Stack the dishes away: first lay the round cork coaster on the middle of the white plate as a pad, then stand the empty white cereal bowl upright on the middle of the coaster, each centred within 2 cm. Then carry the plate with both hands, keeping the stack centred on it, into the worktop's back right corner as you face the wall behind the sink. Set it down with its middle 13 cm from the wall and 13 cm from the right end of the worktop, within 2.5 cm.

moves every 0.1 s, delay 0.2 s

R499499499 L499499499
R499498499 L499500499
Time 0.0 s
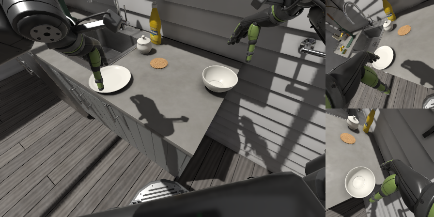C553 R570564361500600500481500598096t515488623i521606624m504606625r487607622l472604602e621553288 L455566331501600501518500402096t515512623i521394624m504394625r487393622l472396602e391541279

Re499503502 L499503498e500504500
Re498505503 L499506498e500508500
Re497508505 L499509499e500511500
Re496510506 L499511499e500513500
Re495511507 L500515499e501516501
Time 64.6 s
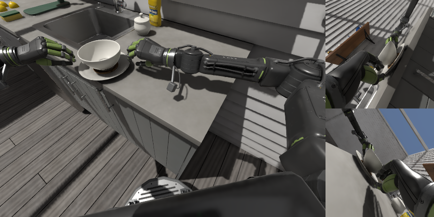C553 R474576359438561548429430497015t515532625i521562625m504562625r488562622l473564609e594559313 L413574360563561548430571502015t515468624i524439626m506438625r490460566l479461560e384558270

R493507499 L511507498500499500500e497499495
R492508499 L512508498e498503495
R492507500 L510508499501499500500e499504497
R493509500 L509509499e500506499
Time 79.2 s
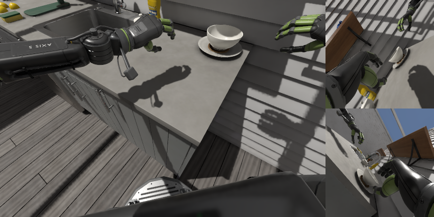C553 R603557360449561561431429513042t515518624i521575625m504575625r487576622l473577609e633552257 L503556361545561565432571481042t515482624i524425625m506425625r490460566l479461559e400538287

done
